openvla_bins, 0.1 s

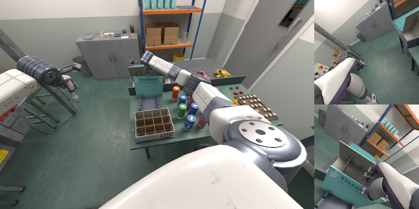R -74 -244 830, -1 55 84, -3 -83 55, 16, tips 15 31 124, 24 62 125, 6 63 125, -10 40 66, -21 39 59. L -433 -59 559, 0 65 76, 53 64 -55, 96, tips 15 12 123, 21 -106 124, 4 -106 125, -13 -107 122, -28 -104 102. Base. Camera 736, 0 -65 -76

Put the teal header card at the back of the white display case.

128 130 132 128 128 128 43 128 128 128 128 128 128 128 128 128 128 128 128 128 128 128 128 128 128 128 128 128 255 128 128 128 128 128 128 128 128 128 128 128 128 128 128 128 128 128 128
